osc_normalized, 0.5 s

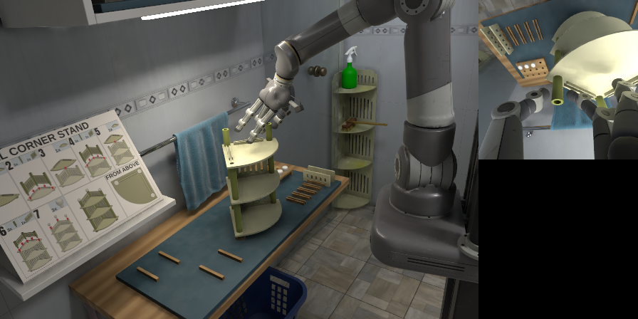R 541 -215 351, 38 -20 -90, 49 87 2, 31, tips 0 -29 176, 30 105 171, 0 26 178, -30 111 168. Base. Camera 100 949 802, 40 -82 -42, -91 -40 -9

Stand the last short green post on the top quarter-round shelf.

[0.033, -0.058, 0.208, -0.001, -0.001, -0.055, 0.54, 0.000, 0.000, 0.000, 0.000, 0.081, -0.059, 0.000, 0.000, 0.000, 0.000, 0.063, -0.050, 0.000, 0.000, 0.000]
